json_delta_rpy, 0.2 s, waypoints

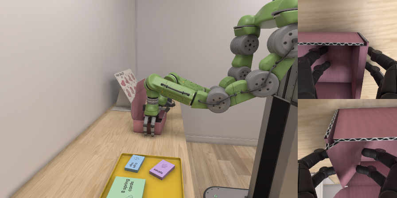R 588 -122 30, 42 -5 -91, 12 99 0, 43, tips 19 -25 129, 18 33 131, -18 24 129, -18 -24 128. L 580 66 18, 3 -2 -100, 14 99 -2, 76, tips 19 45 147, 18 -47 147, -18 -46 146, -18 45 146. Base. Camera 500 915 418, 11 -96 -26, -99 -11 1

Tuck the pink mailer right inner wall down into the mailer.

{"right": {"position": {"x": 8.0, "y": -5.2, "z": -1.2}, "rotation": {"roll": -2.3, "pitch": -8.7, "yaw": -0.3}, "grip": 0.24, "thumb": {"thumb_x": 0.0, "thumb_y": 2.0, "thumb_z": -1.0}, "index": {"index_x": 0.0, "index_y": -11.0, "index_z": -3.0}, "middle": {"middle_x": 0.0, "middle_y": -2.8, "middle_z": -0.6}, "ring": {"ring_x": 0.0, "ring_y": 2.6, "ring_z": -0.5}}, "left": {"position": {"x": -3.3, "y": 0.8, "z": -19.6}, "rotation": {"roll": 2.9, "pitch": -0.7, "yaw": 0.7}, "grip": 0.69, "thumb": {"thumb_x": -0.3, "thumb_y": -0.6, "thumb_z": -0.5}, "index": {"index_x": 0.0, "index_y": -10.6, "index_z": 1.7}, "middle": {"middle_x": 0.0, "middle_y": -0.8, "middle_z": -0.3}, "ring": {"ring_x": 0.0, "ring_y": -0.1, "ring_z": 0.1}}, "base": {"forward": 0.0, "left": -0.1, "turn_left": 0.0}}
